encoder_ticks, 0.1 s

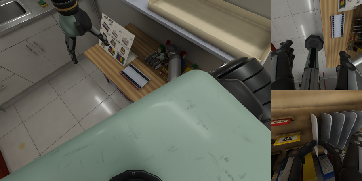R joints 11 8 42 80 -22 -76 -31, 506 -551 68, 28 -11 -95, 95 19 26, 1, tips 0 -10 145, 23 98 133, 0 8 147, -23 103 129. L joints 130 3 -110 92 -71 39 -91, 484 -39 503, 0 0 -100, 0 -100 0, 126, tips 0 76 145, 23 -74 147, 0 -74 147, -23 -74 147. Torso joints 917. Base. Head -31 66. Camera 106 -33 820, 35 -21 -91, -52 -86 0
2169,2141,2525,2958,1796,1187,1698,1,0,-10,145,23,98,133,0,8,147,-23,103,129,3531,2083,797,3100,1243,2497,1013,126,0,76,145,23,-74,147,0,-74,147,-23,-74,147,917,0,0,2048,1694,2798

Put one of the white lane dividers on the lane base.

2171,2142,2527,2958,1794,1186,1696,0,0,-7,143,23,102,130,0,1,143,-23,101,131,3530,2083,797,3100,1243,2497,1013,126,0,76,145,23,-74,147,0,-74,147,-23,-74,147,917,0,0,2048,1694,2798
